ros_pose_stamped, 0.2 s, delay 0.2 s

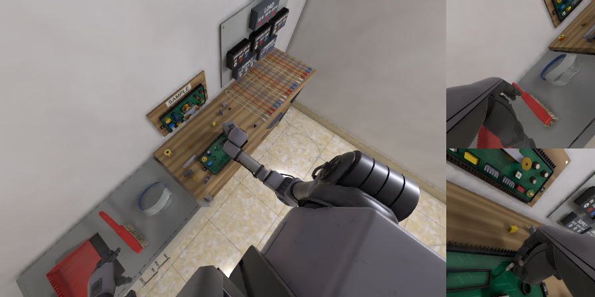R 451 -361 855, 5 -3 -100, 86 -50 6, 4, tips 15 37 124, 21 57 125, 5 56 124, -12 43 56, -28 40 51. L 345 372 974, 6 7 -100, -98 17 -5, 96, tips 15 12 123, 26 -105 124, 5 -106 125, -16 -106 122, -40 -102 103. Base. Camera 197 -42 1666, 24 -27 -93, -75 -66 0
right_pose: {position: {x: 0.4509, y: -0.3609, z: 0.8549}, orientation: {x: 0.866, y: 0.499, z: 0.013, w: 0.025}}
right_gripper: {position: 0.0041}
right_thumb: {thumb_x: 0.0146, thumb_y: 0.0372, thumb_z: 0.1237}
right_index: {index_x: 0.0213, index_y: 0.0569, index_z: 0.1246}
right_middle: {middle_x: 0.0050, middle_y: 0.0557, middle_z: 0.1236}
right_ring: {ring_x: -0.0118, ring_y: 0.0427, ring_z: 0.0556}
right_little: {little_x: -0.0278, little_y: 0.0403, little_z: 0.0507}
left_pose: {position: {x: 0.3447, y: 0.3721, z: 0.9738}, orientation: {x: -0.645, y: 0.763, z: 0.008, w: 0.044}}
left_gripper: {position: 0.0960}
left_thumb: {thumb_x: 0.0150, thumb_y: 0.0120, thumb_z: 0.1231}
left_index: {index_x: 0.0259, index_y: -0.1054, index_z: 0.1244}
left_middle: {middle_x: 0.0050, middle_y: -0.1062, middle_z: 0.1253}
left_ring: {ring_x: -0.0161, ring_y: -0.1064, ring_z: 0.1217}
left_little: {little_x: -0.0397, little_y: -0.1020, little_z: 0.1032}
base: {forward: 0.0000, left: 0.0000, turn_left: 0.000}

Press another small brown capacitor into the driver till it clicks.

right_pose: {position: {x: 0.4498, y: -0.3599, z: 0.8555}, orientation: {x: 0.867, y: 0.499, z: 0.011, w: 0.021}}
right_gripper: {position: 0.0039}
right_thumb: {thumb_x: 0.0146, thumb_y: 0.0363, thumb_z: 0.1236}
right_index: {index_x: 0.0213, index_y: 0.0568, index_z: 0.1237}
right_middle: {middle_x: 0.0050, middle_y: 0.0560, middle_z: 0.1230}
right_ring: {ring_x: -0.0116, ring_y: 0.0427, ring_z: 0.0556}
right_little: {little_x: -0.0275, little_y: 0.0400, little_z: 0.0509}
left_pose: {position: {x: 0.3448, y: 0.3728, z: 0.9745}, orientation: {x: -0.645, y: 0.763, z: 0.008, w: 0.044}}
base: {forward: 0.0001, left: 0.0000, turn_left: 0.000}
